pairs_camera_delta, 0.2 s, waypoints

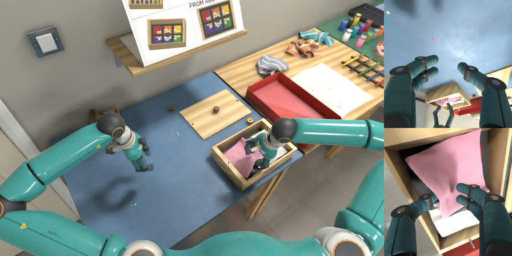R 228 106 947, -16 43 89, -39 -86 34, 28, tips 0 -23 145, 12 22 147, -12 22 147. L -151 105 873, 26 47 84, -10 -85 51, 32, tips 0 25 145, 12 -24 147, -12 -24 147. Base. Camera 862, 3 -63 -78

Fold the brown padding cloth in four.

R: position x=+0 y=+0 z=+0 rotation rx=-0.2 ry=+0.1 rz=-0.1 grip=-2 thumb thumb_x=+0 thumb_y=+1 thumb_z=+0 index index_x=+0 index_y=-1 index_z=+0 middle middle_x=+0 middle_y=+0 middle_z=+0 | L: position x=+0 y=+0 z=+0 grip=-1 thumb thumb_x=+0 thumb_y=+0 thumb_z=+0 index index_x=+0 index_y=+0 index_z=+0 middle middle_x=+0 middle_y=+0 middle_z=+0 | base forward=+0 left=+0 turn_left=+0.0
